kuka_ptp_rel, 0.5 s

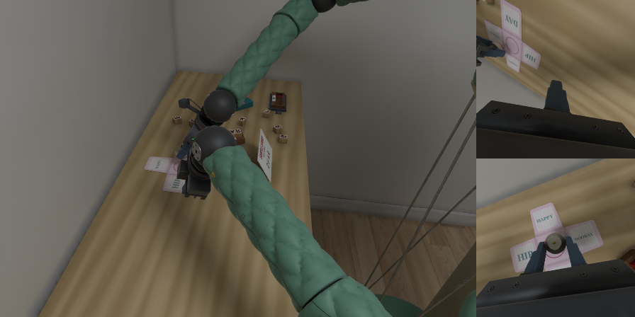R joints 61 41 -98 93 29 -57 -96, 823 -222 58, 53 -7 -85, -12 -99 0, 39. L joints 32 25 -54 99 33 -71 65, 763 -3 111, 36 -29 -89, -14 92 -36, 0. Torso joints 945. Base. Camera 606 608 717, 5 -78 -63, -99 -10 5

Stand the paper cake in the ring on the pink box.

R: PTP_REL {A1 -1.00, A2 -1.18, A3 -0.20, A4 -1.01, A5 -1.19, A6 0.18, A7 1.03}
R: GRIP(37.1)
L: PTP_REL {A1 0.01, A2 -0.04, A3 -0.03, A4 0.02, A5 -0.06, A6 -0.05, A7 0.04}
L: GRIP(0.3)
